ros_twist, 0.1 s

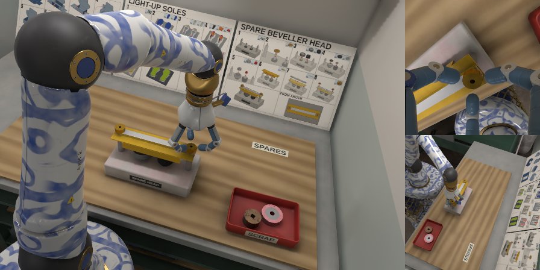R 427 -136 145, 0 0 -100, -92 -40 0, 35, tips 0 -26 132, 22 12 132, -22 13 132. Base. Camera -146 -237 721, 73 10 -67, 25 -96 13

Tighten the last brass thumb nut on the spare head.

twist: {linear: {x: -0.039, y: 0.014, z: 0.093}, angular: {x: 0.00, y: -0.01, z: 0.77}}
gripper: {position: 0.056}
thumb: {thumb_x: 0.000, thumb_y: -0.040, thumb_z: 0.040}
index: {index_x: 0.045, index_y: 0.029, index_z: 0.056}
middle: {middle_x: -0.045, middle_y: 0.031, middle_z: 0.055}
cmd_vel: {linear: {x: 0.000, y: 0.000}, angular: {z: 0.00}}
